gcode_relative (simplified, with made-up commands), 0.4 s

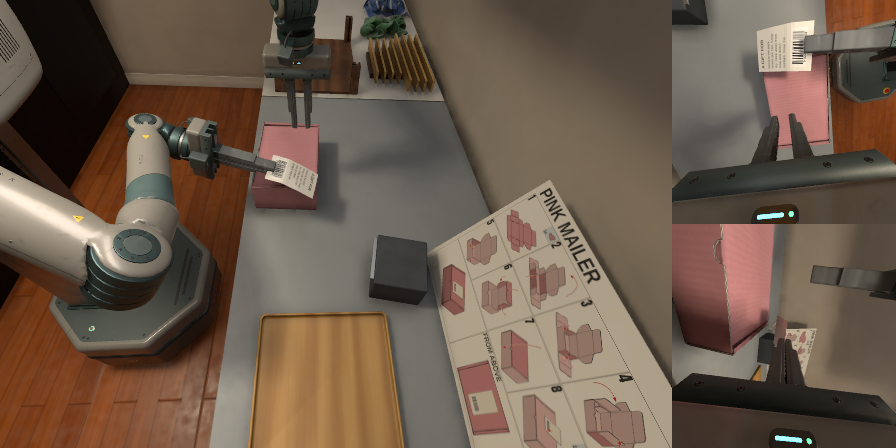R 605 -93 146, 97 -18 -18, 18 -3 98, 0. L 675 24 181, 3 0 -100, -100 5 -3, 19. Base. Camera 685 -613 660, 9 58 -81, 100 -6 6

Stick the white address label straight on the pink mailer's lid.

T1 G91 G1 X-5.2 Y88.7 Z-3.9 A0.0 B-0.2 C6.0 S0.0
T2 G91 G1 X0.1 Y0.7 Z-0.1
